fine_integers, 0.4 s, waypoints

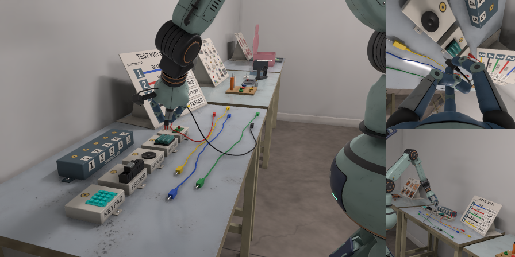R 502 -18 126, 31 -46 -83, 27 -79 55, 19, tips 0 28 103, 13 4 148, -10 3 146. Base. Camera 191 722 378, 29 -90 -33, -95 -31 0
50243,-1829,12635,25352,4757,3130,1854,0,2825,10256,1297,390,14773,-959,290,14550,0,0,0

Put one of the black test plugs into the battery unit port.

55834,-6506,10949,22582,5038,3417,357,0,2821,10197,-216,324,14148,519,71,13773,-14,-16,1
